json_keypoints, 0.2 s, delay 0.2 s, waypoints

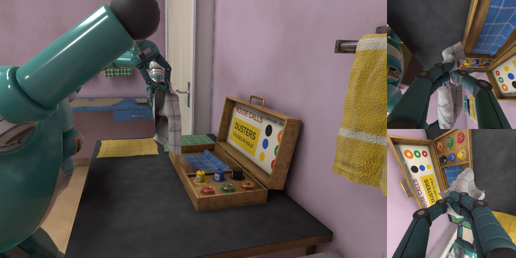R 440 33 330, 54 2 -84, -84 13 -53, 0, tips 0 -7 147, 12 4 147, -12 6 148. L 443 179 219, -2 -64 -77, 100 -1 -1, 0, tips 0 8 146, 12 -4 148, -12 -7 146. Base. Camera 312 -822 413, 25 94 -25, 97 -25 2
{"right": {"points": [375.0, 30.4, 431.2, 448.3, 32.1, 335.6, 431.6, 34.6, 325.0], "thumb": [0.0, -6.6, 146.9], "index": [11.5, 4.4, 147.5], "middle": [-11.5, 5.5, 148.0]}, "left": {"points": [444.4, 255.1, 311.5, 452.6, 178.7, 218.8, 432.6, 179.0, 219.0], "thumb": [0.0, 8.3, 145.9], "index": [11.5, -4.3, 148.1], "middle": [-11.5, -6.6, 146.4]}, "base": [0.0, 0.0, 0.000]}

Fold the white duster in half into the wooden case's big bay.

{"right": {"points": [368.3, 36.0, 444.1, 443.1, 37.4, 349.7, 426.5, 39.0, 338.7], "thumb": [0.0, 2.8, 142.3], "index": [11.5, -2.4, 144.0], "middle": [-11.5, -3.1, 144.5]}, "left": {"points": [438.3, 256.1, 290.3, 446.8, 168.2, 208.4, 426.8, 168.5, 208.5], "thumb": [0.0, 1.1, 142.9], "index": [11.5, 4.2, 144.5], "middle": [-11.5, -3.1, 145.0]}, "base": [-0.3, -0.2, -0.001]}
